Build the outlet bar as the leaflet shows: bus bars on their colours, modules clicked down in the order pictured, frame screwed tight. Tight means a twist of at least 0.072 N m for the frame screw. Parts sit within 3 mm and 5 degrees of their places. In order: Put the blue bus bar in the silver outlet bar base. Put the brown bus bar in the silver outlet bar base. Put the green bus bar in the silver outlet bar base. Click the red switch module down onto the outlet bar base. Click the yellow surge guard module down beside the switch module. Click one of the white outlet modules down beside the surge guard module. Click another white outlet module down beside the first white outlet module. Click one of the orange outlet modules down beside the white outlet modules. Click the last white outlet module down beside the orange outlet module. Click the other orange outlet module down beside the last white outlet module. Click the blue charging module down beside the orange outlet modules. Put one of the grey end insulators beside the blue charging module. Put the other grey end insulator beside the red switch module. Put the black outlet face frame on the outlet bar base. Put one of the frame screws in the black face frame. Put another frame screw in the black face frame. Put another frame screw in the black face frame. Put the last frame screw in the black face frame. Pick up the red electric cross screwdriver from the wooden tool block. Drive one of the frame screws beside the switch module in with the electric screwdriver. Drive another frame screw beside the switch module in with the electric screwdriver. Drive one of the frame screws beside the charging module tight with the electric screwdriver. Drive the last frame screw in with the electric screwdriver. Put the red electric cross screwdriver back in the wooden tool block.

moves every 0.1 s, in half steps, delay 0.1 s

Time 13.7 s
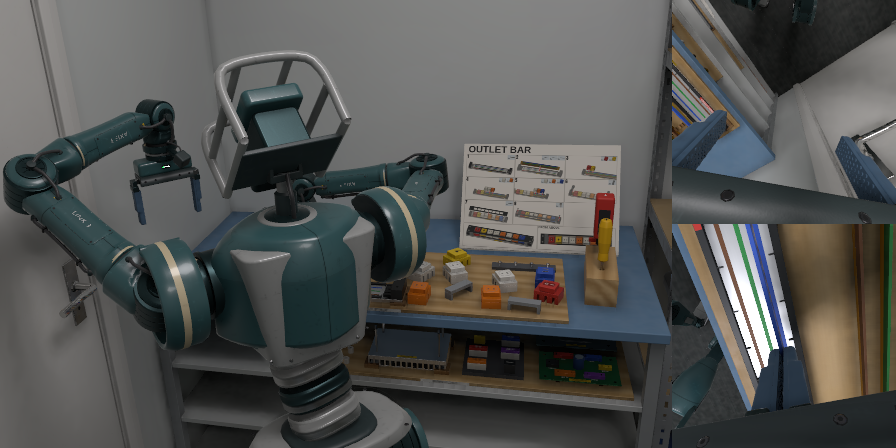C522 R470695654500600500524500597002e543633638 L401635600500600500413500450110e361594539

R504500499498500485500
R502506500498500491500
R502510500
R502510500
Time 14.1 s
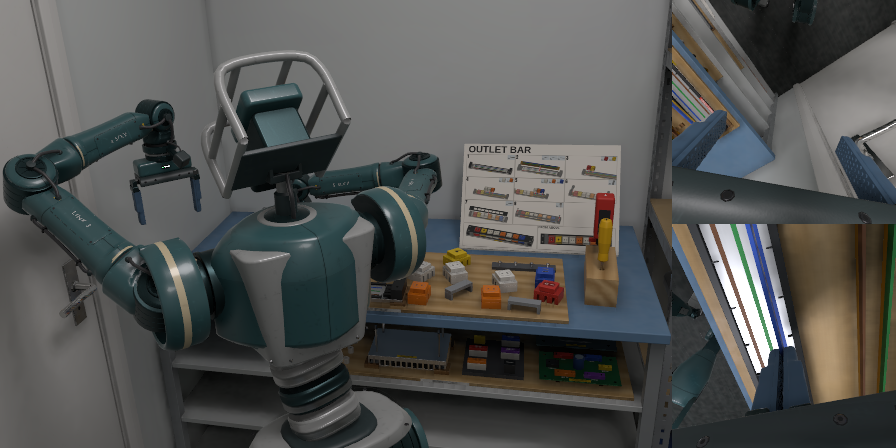C522 R470696653508600498524500597002e540633639 L401635600500600500413500450110e361594539

R500510500e500498500
R500510500e496498501
R498510500e500498500
R500512500
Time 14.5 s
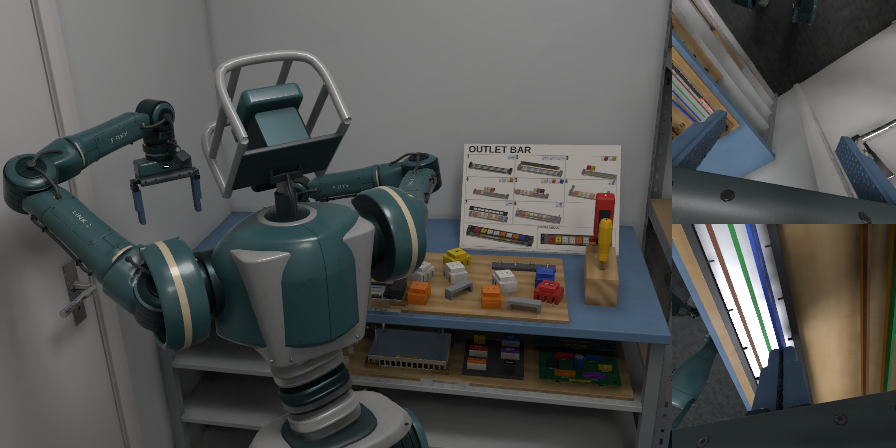C522 R470698654508600498524500597002e539633639 L401635600500600500413500450110e361594539

R500510500
R500508502
R501506502
R502504500
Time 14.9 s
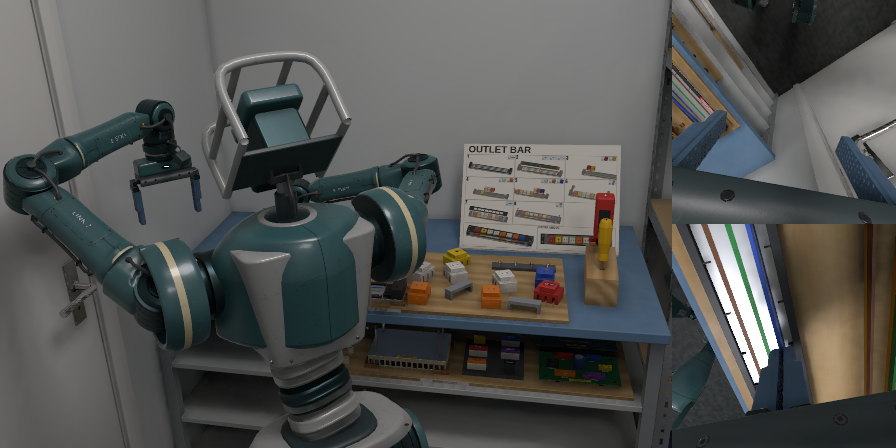C522 R470700654507600498524500597002e540634639 L401635600500600500413500450110e361594539

R501504496
R501504496
R500506498
R502508500
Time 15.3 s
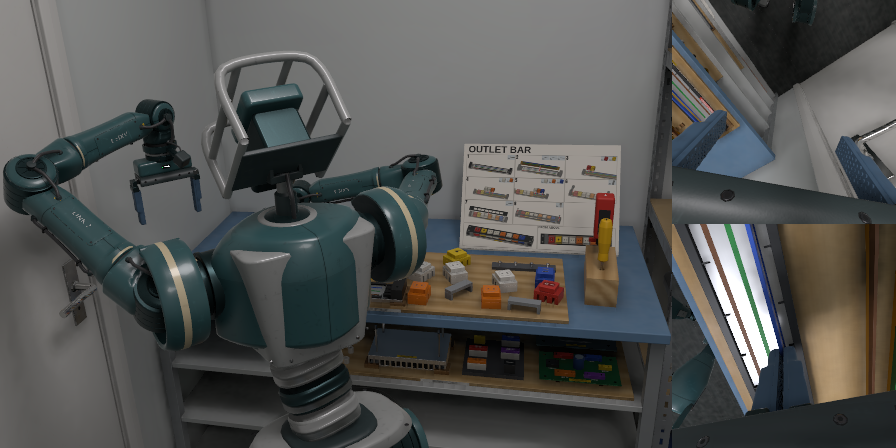C522 R470701653507600499524500597002e540634639 L401635600500600500413500450110e361594539

R502510500
R502510500
R500508500
hold
